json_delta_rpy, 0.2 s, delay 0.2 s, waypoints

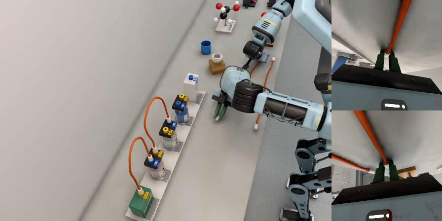R 438 -358 16, -14 -63 -77, 98 -21 0, 14. L 532 103 16, 14 63 -76, -98 21 0, 14. Base. Camera 292 925 1103, 35 -55 -76, -91 -41 -12

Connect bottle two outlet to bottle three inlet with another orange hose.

{"right": {"position": {"x": 9.1, "y": 4.1, "z": 40.0}, "rotation": {"roll": 0.3, "pitch": 0.3, "yaw": 0.0}, "grip": 0.00}, "left": {"position": {"x": -4.5, "y": 9.2, "z": 40.0}, "rotation": {"roll": -0.4, "pitch": -0.3, "yaw": -0.3}, "grip": 0.00}, "base": {"forward": 0.9, "left": 0.0, "turn_left": 0.0}}
